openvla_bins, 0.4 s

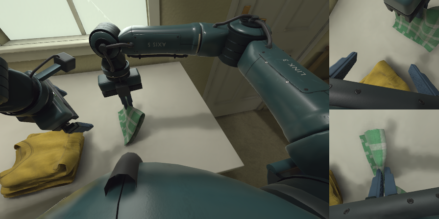R -126 -15 438, 1 66 75, 93 -27 23, 5. L -245 2 341, -12 18 98, 65 75 -6, 110. Base. Head -14 48. Camera 1224, 0 -66 -75

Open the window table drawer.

127 123 121 128 132 132 5 128 128 128 128 128 128 255 128 128 128 128 128
